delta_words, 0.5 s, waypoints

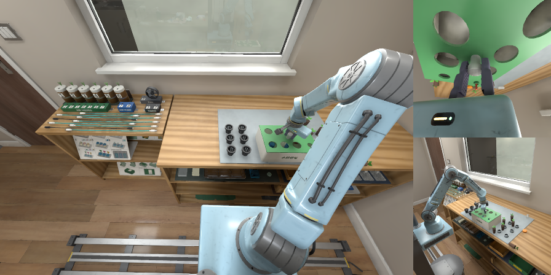R 415 573 489, 10 99 9, -64 0 77, 23. Base. Camera 698, 0 78 63, 100 0 0

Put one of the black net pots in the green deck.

R left 12 up 32 tipnear 1 ccw 2 open 10 B500500500
